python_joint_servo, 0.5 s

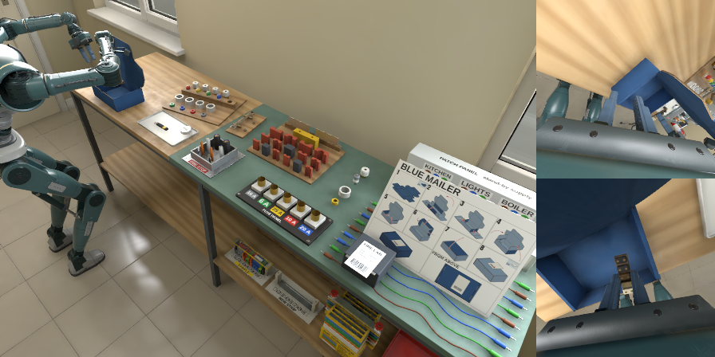R joints 87 23 -82 89 87 -97 80, 481 -67 948, -1 -1 -100, -24 -97 1, 20. L joints 85 54 -81 89 114 -78 65, 503 204 969, -1 -53 -85, 54 -72 44, 29. Torso joints 360. Base. Camera -266 -1717 1810, 56 49 -67, 66 -75 1
right.servo_j([1.519, 0.396, -1.435, 1.554, 1.525, -1.694, 1.400])
right.gripper.move(0.020)
left.servo_j([1.479, 0.938, -1.406, 1.549, 1.984, -1.356, 1.139])
left.gripper.move(0.029)
torso.move(0.360)
base.move(0.000, 0.000, 0.000)

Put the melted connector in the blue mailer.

right.servo_j([1.497, 0.049, -1.455, 1.236, 1.465, -1.653, 1.223])
right.gripper.move(0.016)
left.servo_j([1.480, 0.937, -1.406, 1.549, 1.985, -1.357, 1.139])
